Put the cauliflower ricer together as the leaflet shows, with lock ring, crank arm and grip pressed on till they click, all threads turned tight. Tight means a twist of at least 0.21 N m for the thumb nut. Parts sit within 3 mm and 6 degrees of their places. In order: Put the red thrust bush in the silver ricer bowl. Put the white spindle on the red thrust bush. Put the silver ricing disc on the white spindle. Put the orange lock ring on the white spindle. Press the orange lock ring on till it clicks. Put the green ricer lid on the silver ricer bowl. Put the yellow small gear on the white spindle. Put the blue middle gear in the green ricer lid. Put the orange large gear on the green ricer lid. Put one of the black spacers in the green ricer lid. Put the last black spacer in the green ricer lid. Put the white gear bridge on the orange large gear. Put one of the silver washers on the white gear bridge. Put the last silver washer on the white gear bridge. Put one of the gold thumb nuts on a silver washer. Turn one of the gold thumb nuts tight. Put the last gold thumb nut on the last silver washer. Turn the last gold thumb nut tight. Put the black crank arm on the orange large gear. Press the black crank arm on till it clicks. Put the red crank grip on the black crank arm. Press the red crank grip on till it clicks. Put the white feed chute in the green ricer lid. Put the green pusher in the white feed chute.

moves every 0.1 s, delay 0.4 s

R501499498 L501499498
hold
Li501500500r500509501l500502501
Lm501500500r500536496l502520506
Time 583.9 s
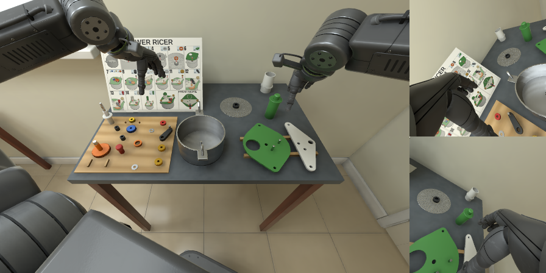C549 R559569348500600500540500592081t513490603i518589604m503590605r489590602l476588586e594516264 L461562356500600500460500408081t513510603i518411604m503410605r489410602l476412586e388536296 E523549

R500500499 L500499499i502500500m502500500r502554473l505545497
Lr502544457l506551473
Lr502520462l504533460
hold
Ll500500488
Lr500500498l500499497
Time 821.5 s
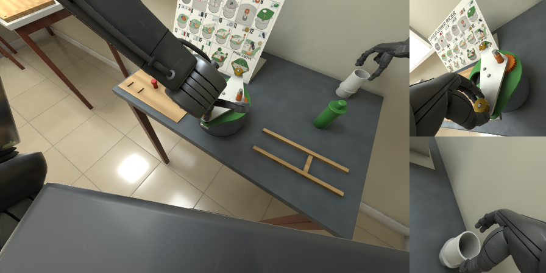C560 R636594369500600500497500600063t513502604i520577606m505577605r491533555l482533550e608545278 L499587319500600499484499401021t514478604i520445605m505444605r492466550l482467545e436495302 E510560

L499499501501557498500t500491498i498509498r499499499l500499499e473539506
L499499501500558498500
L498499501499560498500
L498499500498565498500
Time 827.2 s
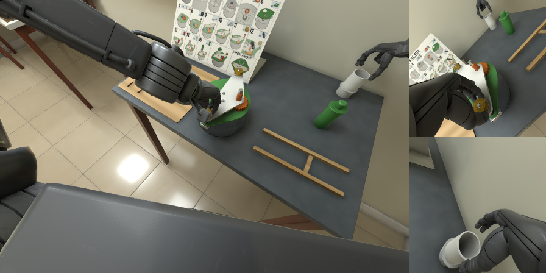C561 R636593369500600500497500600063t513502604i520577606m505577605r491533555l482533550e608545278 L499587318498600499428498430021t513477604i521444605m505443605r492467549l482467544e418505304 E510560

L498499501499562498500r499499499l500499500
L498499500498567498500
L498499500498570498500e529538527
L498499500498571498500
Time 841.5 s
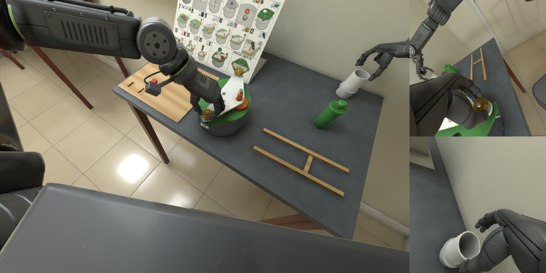C560 R636593369500600500498500600063t513502604i520577606m505577605r491533555l482533550e608545278 L499587319500600501403500526020t513475603i520443605m505442604r492466552l483467547e407527309 E510560

L499499499499524499500
L499499499500512500500
Lt501470486r499499499l500499499
hold
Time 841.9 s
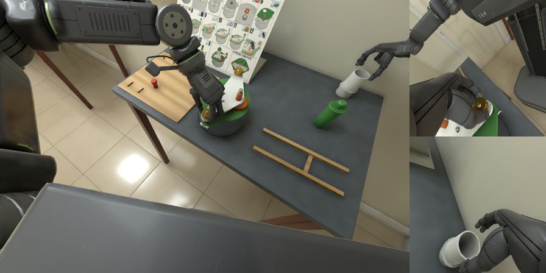C560 R636593369500600500498500600063t513502604i520577606m505577605r491533555l482533550e608545278 L499587319500600501428499570019t514475604i520443605m504443605r492467550l483467545e414533315 E510560

hold
Lt501473488i498514495m500514494
L499498499t500487496i499507498m500507498
Lt500501500i500499500m501500500
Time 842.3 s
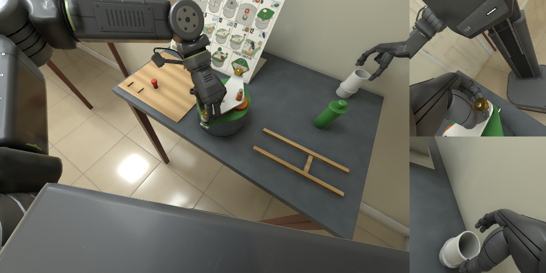C561 R636593369500600500498500600063t513502604i520577606m505577605r491533555l482533550e608545278 L499587319500600500445500583019t514476604i520444605m504443605r492466548l482466543e419534317 E510560

Lm500499500
Lt500501500i500498500m500498500
Lt500501500i500498500m500498500
Lt500503500i500496500m500497500
L499500499500496500500t500505500i500496500m500496500r500500503l500500502
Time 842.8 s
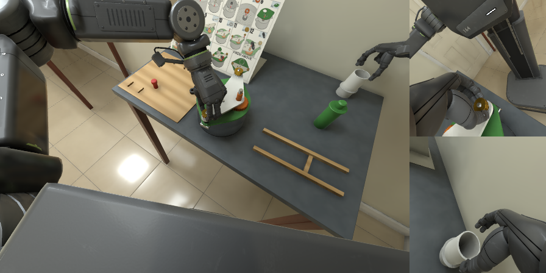C560 R636593369500600500498500600063t513502604i520577606m505577605r491533555l482533550e608545278 L499587319500600500445500584021t514477604i520443605m504443605r491466548l482466543e419534317 E510560

L499500498500476500500t499504500i500498500m501498500l500501503
L498501498501454500500r500499504l500501505e468490483
L498500498501436500500r500500504
L498499497500432499500t500497501i500502501m500503500r500501505l500501504e468471474
L499498497499449497500t500492501i500508501m500509500
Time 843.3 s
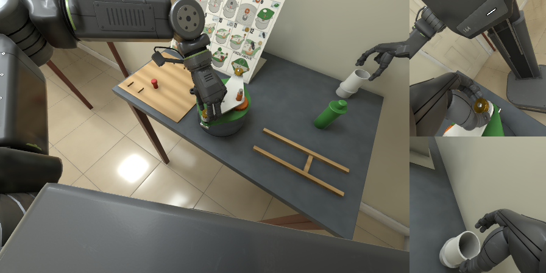C560 R636593369500600500498500600063t513502604i520577606m505577605r491533555l482533550e608545278 L499587319500600500445500583030t514481604i520438605m504438605r491466548l482466543e419534317 E510560

L500498497499471497500t500494500i500507500m500506500
Lt500493498i499503499m500504498r500500499l501500500
Lt502483494i498506497m500508496r500500498l501499498
L499499499500498499500t504471487i498512495m499514493r500500497
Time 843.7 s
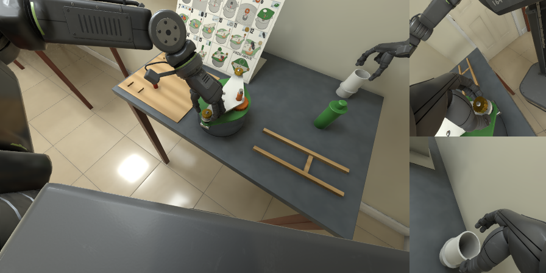C560 R636593369500600500497500600063t513502604i520577606m505577605r491533555l482533550e609545278 L499588319498600501408497539032t513483604i520438605m505438605r492466554l482467549e409529311 E510560

L499498499500502499500t504471487i498513496l501500498
L499498499501515500500t503473489i498515496m500516494r500500498l500500498
L500499500501530501500t502480493i499512497m500513496r500500498
L500499500500542501500r500500498l500500498e517520517
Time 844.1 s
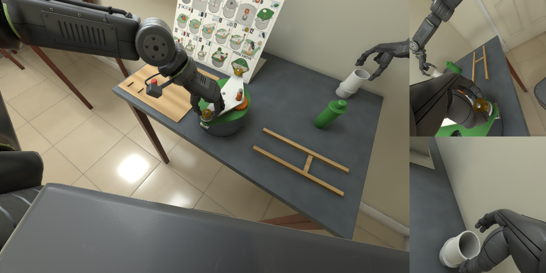C560 R636594369500600500497500600063t513502604i520577606m505577605r491533555l482533550e608545278 L499587319500600500401500515022t513477604i520443605m505442605r492466555l482467549e406525308 E510560

L499499500500548500500t501479492r500500498
L499499500499551499500t500476490i498513496m500513495r500500498l500499498
L500499500499549499500t500473488i497515495m500515494r500500498e533514519
L500499499499536499500t501470486i497516495m500517493r500499498l500499498
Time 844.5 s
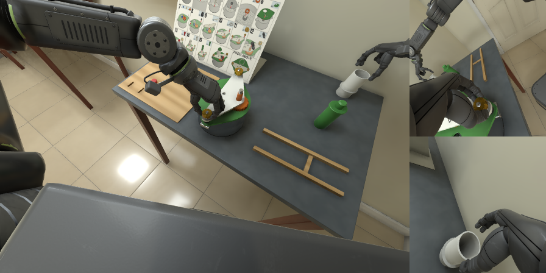C560 R636593369500600500498500600063t513502604i520577606m505577605r491533555l482533550e608545278 L499587319500600501404499527020t514475604i520443605m505442605r492467552l482467547e407527310 E510560

Li497516494
Lm501516493r500499499
Lt500470486r500499499l500499499
Lt499473488i499514496m501514494
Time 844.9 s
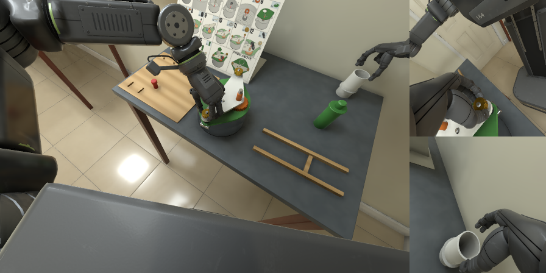C560 R636593369500600500498500600063t513502604i520577606m505577605r491533555l482533550e608545278 L499588319500600500431499572019t515475604i520443605m504443605r492467550l482466545e415534316 E510560

Lt498479492i499510497m501511496r500499499
Lt498483494i499508498m500508497
L499498499t500494498i499503499m500503499
Lt501500500i499500500m499500500r500501501
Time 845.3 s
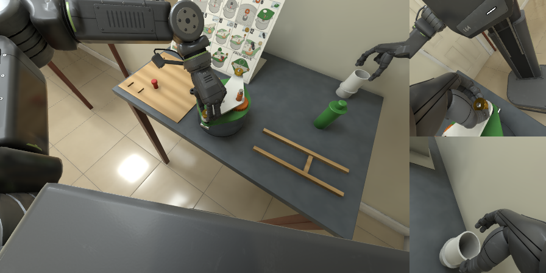C560 R636594369500600500498500600063t513502604i520577606m505577605r491533555l482533550e608545278 L499588319501600500445500583019t515476604i519444605m504443605r492465548l482465543e419534317 E510560

Lt501501500i499499500m500499500
Lt500501500i499498500m500499500
Lt500501500i500498500m500498500
L499499499t500506500i500495500m500495500r500500501l500501501
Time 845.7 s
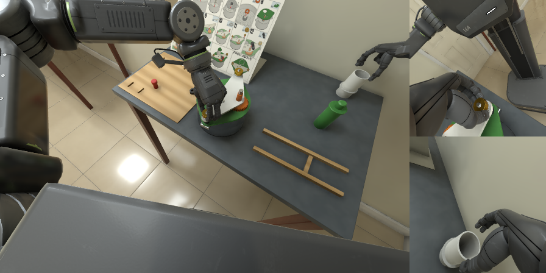C560 R636594369500600500498500600063t513502604i520577606m505577605r491533555l482533550e608545278 L499588319500600500445500583021t514477604i520443605m504443606r492465547l482465543e419534317 E510560

Lt499506500m501496499r500500503l500502502
L499499499501497500500t499504500i500498500m501498499l501502505
L499500499501480500500t499501500r500500505l500500503
L498501498500460500500t499500500l500500502e474492486
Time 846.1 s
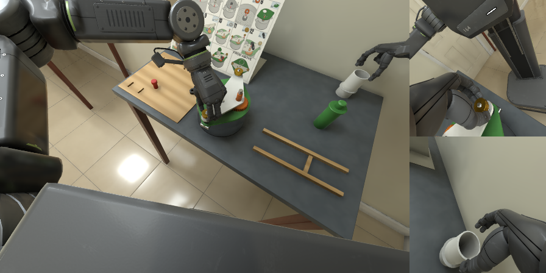C560 R636594369500600500498500600063t513502604i520577606m505577605r491533555l482533550e608545278 L499587319500600500445500583026t515479604i519440605m504440606r492466548l482465543e418534317 E510560

L498500498500445500500r500500504l500500501
L498499497500441499500t499497500i501503500m500502500l501501503
L499498498500456498500t499492500i501508500m500508500e478480482
L500498498499474498500t500494500m500507500
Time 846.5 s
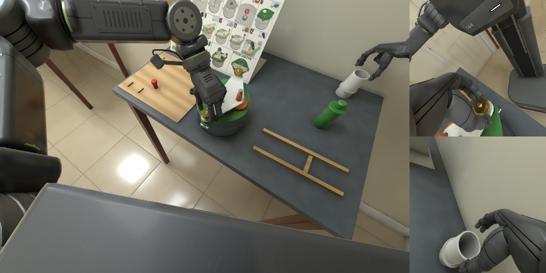C561 R636594369500600500497500600063t513502604i520577606m505577605r491533555l482533550e608545278 L499587319500600501436499577034t514484604i519437605m505437605r492466552l482466547e417534317 E510560

Lt501492498i499503499m500503499r500500499
Lt502483494i498507497m500507496r500500497l500500498
Lt503471488i498512495m500513494
L499499499500502500500t503471487i498514495m500514494
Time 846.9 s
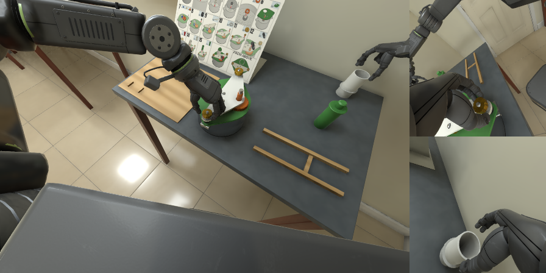C560 R636593369500600500497500600063t513502604i520577606m505577605r491533555l482533550e609545278 L499587319500600501405499531026t513479604i520442606m505440605r492466555l482467550e408528311 E510560

L499499499501514500500t503471487i498516495m499516494r500500498l501500498
L500499500500527500500t503471487r500500498
L500499500500537500500i498516495r500500498l501500498
L500499500500542500500t502471487r500500498l500500498e524516517
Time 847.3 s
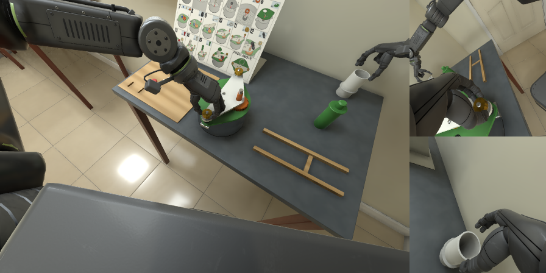C560 R636593369500600500497500600063t513502604i520577606m505577605r491533555l482533550e608545278 L499587319500600500403500525020t513475603i520443604m505442604r492466553l482467548e407527309 E510560

L500499500500544500500
L500499499500542500500r499500498l500500498
L500499499499531500500
hold
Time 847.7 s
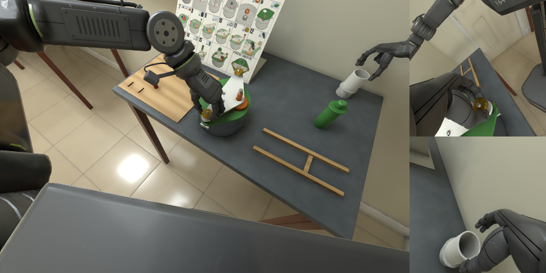C560 R636593369500600500498500600063t513502604i520577606m505577605r491533555l482533550e608545278 L499587319500600501414499551019t514475604i520443605m504443604r492466551l483467546e409530312 E510560

L500499499500508500500t500471486r500499499l500499499
hold
hold
hold
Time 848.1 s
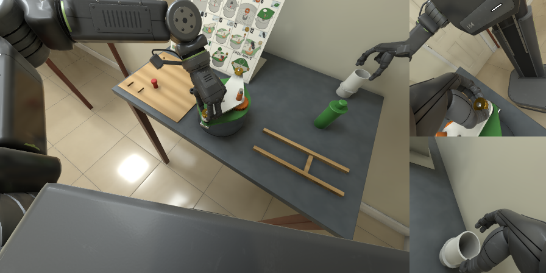C561 R636593369500600500498500600063t513502604i520577606m505577605r491533555l482533550e608545278 L499587319500600500441500581019t515475604i520444605m504443604r491466549l482467544e417534317 E510560

Lt500477491i498512497m501511496r500499499l500499500
L500498499t500492498i499504499m500504499r500500499l500499500
Lt500501500i500499500m499500500r500501500l500501500
Lt500501500m499499500r500501501l500501500
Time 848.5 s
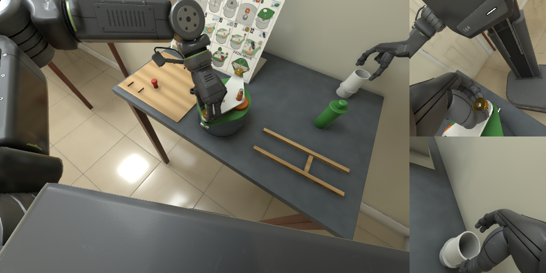C560 R637593369500600500498500600063t513502604i520577606m505577605r491533555l482533550e609545278 L499587319500600500445500583019t514475604i520444605m504443604r492465548l482466543e419535317 E510560

Lt500501500i500498500m500498500
L499499499t500501500i500498500m500498500
Lt500503500i500496500m500496500
L499500499500497500500i500497500m500498500
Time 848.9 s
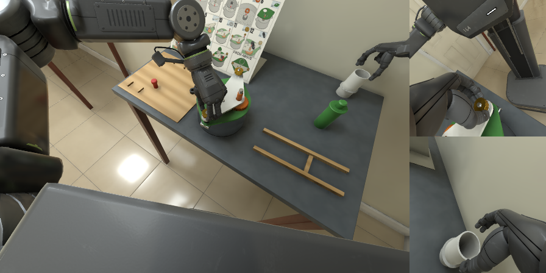C560 R636593369500600500498500600063t513502604i520577606m505577605r491533555l482533550e608545278 L499587319500600500445500583023t514477604i520442605m504442605r492466548l482466543e419534317 E510560

L498500498500484500500t499503500i500499500m501500500l501500501e487495494
L498501498500468499500t499503500m501500500r500500502
L498500498500456499500m501500500r500499504l500501504e470487483
L498499498500450499500t499502500r500500504
L499499498500448499500i499500500
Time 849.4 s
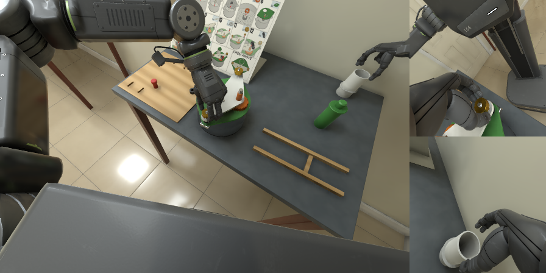C560 R636593369500600500497500600063t513502604i520577606m505577605r491533555l482533550e608545278 L499587319500600500444500583029t514480604i521438605m503438605r492466548l482466543e419534317 E510560

L499499498500450499500t499498500i499502500m501502500r500501504l501500504e482474481
L500498498500463498500t500492500i500508500m501508500
L500498498t500497500i500503500m500502500
L499499499499491499500t501488498i499505499m500505498r500500499l500499499
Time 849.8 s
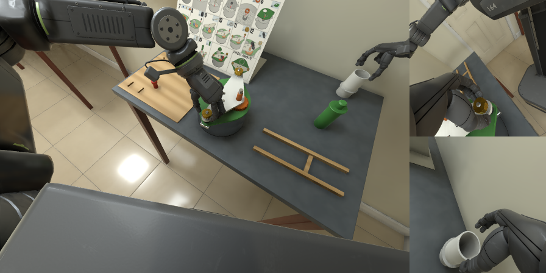C560 R636593369500600500497500600063t513502604i520577606m505577605r491533555l482533550e609545278 L499587319499600501412499548032t513483604i521439605m505438605r492466552l482467547e411531313 E510560

Lt502478492i498509497m499510495r500500497l500500498
L499499499t503470487i498514495m499515494
L499499499500502500500i498515495r500500497l501500498
L500499500501516500500t503471487i498518494m500517493l501500498
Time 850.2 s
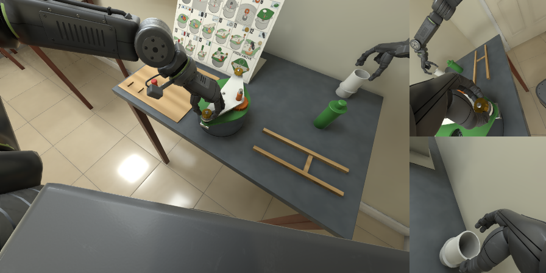C560 R636593369500600500497500600063t513502604i520577606m505577605r491533555l482533550e608545278 L499587319500600501401500513024t513479604i520442606m506441606r492466555l483468550e406524308 E510560

L500499500501532500500r500500498e510520513
L499499500500544500500r500500498l500500498
L499499500500551500500r500500498
L500499500499553500500e530520521
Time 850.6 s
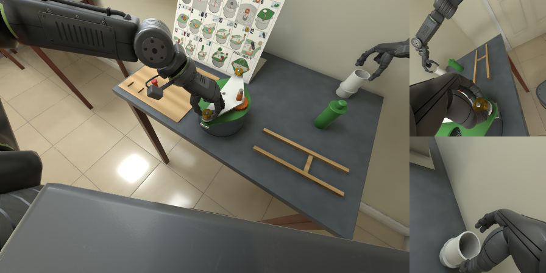C560 R636593369500600500498500600063t513502604i520577606m505577605r491533555l482533550e608545278 L499587319500600500401500512020t513475603i520443605m504442605r492466552l483467548e406524308 E510560

L500499500499552499500r500499498l500499498
L500499499499538499500
hold
hold
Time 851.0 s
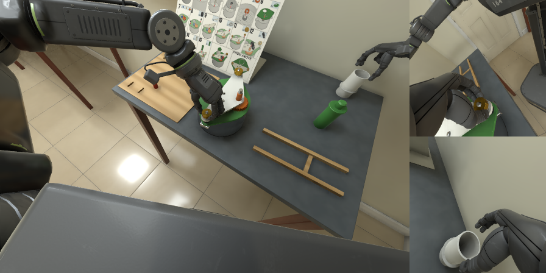C560 R636593369500600500498500600063t513502604i520577606m505577605r491533555l482533550e608545278 L499587319499600501416499555020t514475604i521443605m505443605r492467550l482467545e410530312 E510560

Lt500470486m499516494r499499499l500499499
hold
hold
L499498499t500476490i498513496m500512495
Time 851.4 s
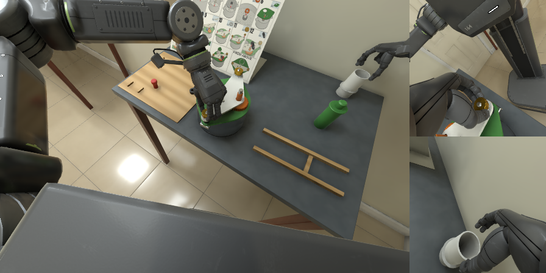C561 R636593369500600500498500600063t513502604i520577606m505577605r491533555l482533550e608545278 L499587319500600500443500582019t515476604i521444605m505443604r492466548l482466544e418535317 E510560

Lt500492498i499504499m500504499
Lt500501500i500499500m500499500
Lt500501500i500499500
Lt500501500i500499500m500498500
Lt500501500i500498500m500498500
Lt500505500i500496500m501496500r500500501l500500501
L499499499500497500500t499506500i500496500m501496500r501502503l501502502
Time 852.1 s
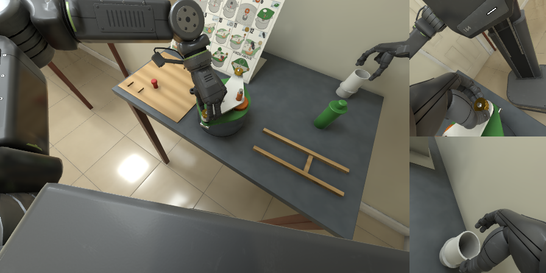C560 R636593369500600500498500600063t513502604i520577606m505577605r491533555l482533550e608545278 L499587319500600500444500583023t515478604i520442605m504442605r491465547l482465543e418535317 E510560

L499500499500479500500t498504500i500498500m501498500r500501505l500502504e486494493
L498501498501458500500l500501503
L497501498501442500500r500500502l500500502e465480478
L498499497500438499500t499497500i499503500m500503500r500500504l501500504
L499498497499453498500t500491500i499508500m500509500
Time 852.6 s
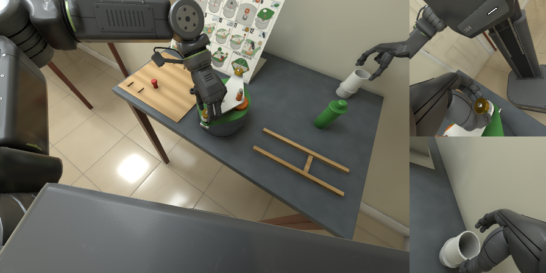C560 R636593369500600500498500600063t513502604i520577606m505577605r491533555l482533550e608545278 L499587319500600500443500582033t514483604i520438605m505437605r492466549l482466544e418535317 E510560

Lt500496500i500505500m500504500l500500502
L500498499499488498500t501493498i500503499m500504498r500499500
L499499500t502483494i499507497m500508495r500500498l500500498
Lt503474489i498511496m499512494
